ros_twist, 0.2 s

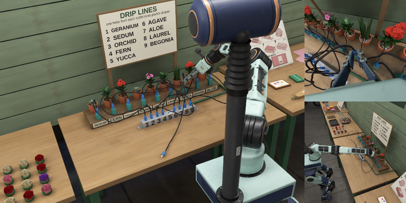R 772 -142 130, 50 48 -72, 68 -73 -1, 12. Base. Camera -688 583 984, 81 -28 -52, -37 -93 -8

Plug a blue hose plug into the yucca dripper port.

twist: {linear: {x: 0.002, y: -0.002, z: -0.037}, angular: {x: 0.00, y: 0.00, z: 0.00}}
gripper: {position: 0.000}
cmd_vel: {linear: {x: 0.000, y: 0.000}, angular: {z: 0.00}}
